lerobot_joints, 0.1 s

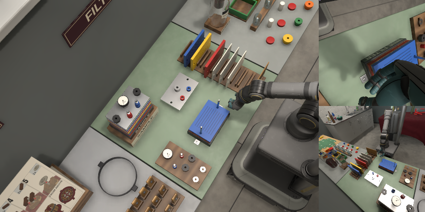R joints 2 -19 22 136 5 39 -88, 362 78 890, 46 -53 -71, 4 81 -58, 16, tips 13 25 104, 17 54 106, 3 54 105. Torso joints 431. Base. Camera 220 682 2215, 28 -28 -92, -83 -56 -8
{"j1.pos": 2.3, "j2.pos": -18.9, "j3.pos": 22.0, "j4.pos": 136.4, "j5.pos": 4.7, "j6.pos": 38.5, "j7.pos": -87.6, "grip.pos": 20, "thumb_x.pos": 13.0, "thumb_y.pos": 25.4, "thumb_z.pos": 104.3, "index_x.pos": 17.4, "index_y.pos": 53.9, "index_z.pos": 105.9, "middle_x.pos": 2.9, "middle_y.pos": 53.6, "middle_z.pos": 105.1, "t1.pos": 430.5, "forward.pos": 0.0, "left.pos": 0.0, "turn_left.pos": 0.0}

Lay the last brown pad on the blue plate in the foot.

{"j1.pos": 3.0, "j2.pos": -20.6, "j3.pos": 11.2, "j4.pos": 137.0, "j5.pos": 18.9, "j6.pos": 39.9, "j7.pos": -86.9, "grip.pos": 19, "thumb_x.pos": 13.3, "thumb_y.pos": 25.9, "thumb_z.pos": 104.6, "index_x.pos": 17.3, "index_y.pos": 53.9, "index_z.pos": 105.9, "middle_x.pos": 2.9, "middle_y.pos": 53.5, "middle_z.pos": 105.1, "t1.pos": 430.5, "forward.pos": -0.1, "left.pos": 0.1, "turn_left.pos": 0.0}
